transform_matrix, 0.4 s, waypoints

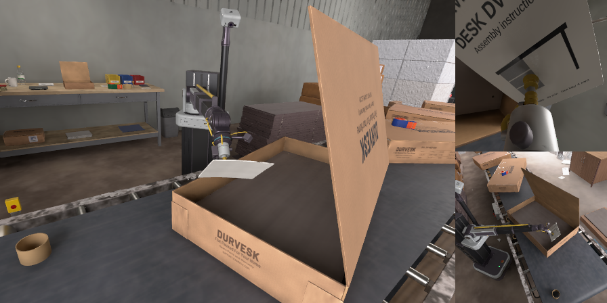R 982 364 1026, 70 27 -67, 67 8 74, 0. Camera 1691 447 1379, -92 -11 -37, -15 99 7
matrix: -0.248 0.674 0.696 0.982 0.960 0.077 0.268 0.364 0.127 0.735 -0.666 1.026; gripper: 0.000

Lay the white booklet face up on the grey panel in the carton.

matrix: -0.304 0.887 0.349 0.931 0.950 0.256 0.178 0.452 0.069 0.386 -0.920 0.939
